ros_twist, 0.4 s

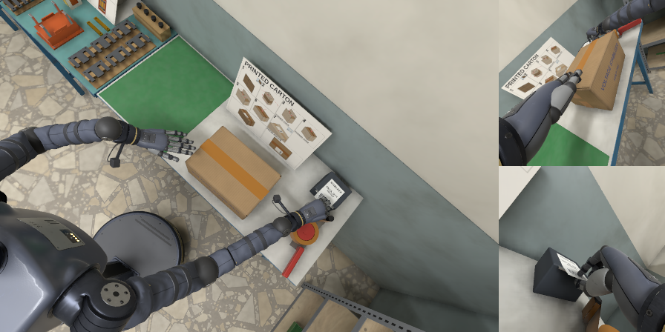R 692 -596 929, 62 -36 -70, 60 -35 72, 0, tips 15 39 124, 16 59 126, 6 44 74, -10 40 65, -22 39 59. L 479 -6 1005, 14 -20 -97, -54 81 -24, 28, tips 55 -104 74, 27 -144 97, 4 -150 106, -17 -142 101, -40 -123 85. Base. Camera 314 -335 1969, 30 6 -95, 56 -82 13

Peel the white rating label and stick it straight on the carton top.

right_twist: {linear: {x: 0.000, y: 0.000, z: 0.000}, angular: {x: 0.00, y: 0.00, z: 0.00}}
right_gripper: {position: 0.000}
right_thumb: {thumb_x: 0.000, thumb_y: 0.013, thumb_z: -0.006}
right_index: {index_x: 0.003, index_y: -0.021, index_z: -0.010}
right_middle: {middle_x: 0.000, middle_y: 0.000, middle_z: -0.009}
right_ring: {ring_x: 0.000, ring_y: 0.000, ring_z: -0.009}
right_little: {little_x: 0.002, little_y: 0.002, little_z: -0.009}
left_twist: {linear: {x: 0.000, y: 0.000, z: 0.000}, angular: {x: 0.00, y: 0.00, z: 0.00}}
left_gripper: {position: 0.028}
left_thumb: {thumb_x: 0.000, thumb_y: 0.000, thumb_z: 0.000}
left_index: {index_x: 0.000, index_y: 0.000, index_z: 0.000}
left_middle: {middle_x: 0.000, middle_y: 0.000, middle_z: 0.000}
left_ring: {ring_x: 0.001, ring_y: 0.000, ring_z: 0.000}
left_little: {little_x: 0.000, little_y: 0.000, little_z: 0.000}
cmd_vel: {linear: {x: 0.000, y: 0.000}, angular: {z: 0.000}}
